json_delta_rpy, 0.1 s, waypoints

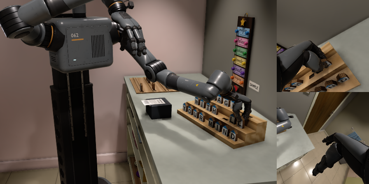R 505 -21 1240, 0 0 -100, 100 0 0, 96, tips 17 -13 122, 29 106 123, 6 107 125, -18 107 121. L 698 420 922, 3 12 -99, -22 -97 -13, 8, tips 17 -34 123, 25 -59 125, 6 -59 124, -14 -43 56. Base. Camera 1325 -602 1400, -76 57 -30, 60 80 -1

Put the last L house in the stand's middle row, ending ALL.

{"right": {"position": {"x": 0.0, "y": 0.5, "z": -0.1}, "thumb": {"thumb_x": 0.0, "thumb_y": 0.1, "thumb_z": 0.0}}, "left": {"position": {"x": 0.0, "y": 0.2, "z": -0.3}, "rotation": {"roll": 0.5, "pitch": -0.4, "yaw": -0.1}, "grip": 0.10, "thumb": {"thumb_x": -0.1, "thumb_y": 0.2, "thumb_z": -0.2}, "index": {"index_x": 0.0, "index_y": -2.0, "index_z": 0.0}, "middle": {"middle_x": 0.0, "middle_y": -2.0, "middle_z": 0.0}, "ring": {"ring_x": 0.2, "ring_y": 0.9, "ring_z": 0.7}}}
